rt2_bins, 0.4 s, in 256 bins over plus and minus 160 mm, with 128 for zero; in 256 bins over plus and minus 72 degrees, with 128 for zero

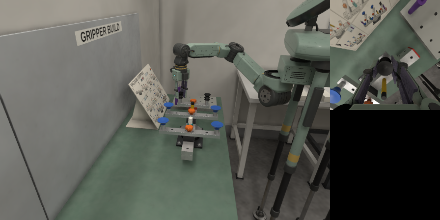R 700 23 176, 0 0 -100, -57 -82 0, 32. Base. Camera 389 1102 644, 31 -84 -45, -94 -35 -1

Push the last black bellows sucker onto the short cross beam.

0 128 128 121 128 128 128 209 128 128 128
